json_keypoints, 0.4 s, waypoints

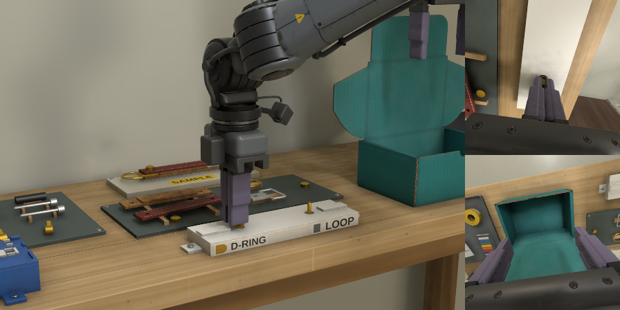R 253 20 237, 0 0 -100, 0 100 0, 94. L 231 424 34, 0 0 -100, -100 1 0, 5. Base. Camera -568 900 358, 83 -49 -25, -51 -86 0
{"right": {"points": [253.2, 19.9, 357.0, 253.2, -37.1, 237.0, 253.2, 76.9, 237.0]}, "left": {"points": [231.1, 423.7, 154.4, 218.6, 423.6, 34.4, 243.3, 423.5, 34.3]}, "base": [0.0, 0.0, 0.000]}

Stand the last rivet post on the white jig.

{"right": {"points": [253.1, 19.9, 357.2, 253.1, -37.2, 237.2, 253.1, 76.8, 237.2]}, "left": {"points": [231.2, 423.4, 161.6, 221.1, 423.4, 41.6, 241.1, 423.2, 41.6]}, "base": [0.1, 0.0, 0.000]}
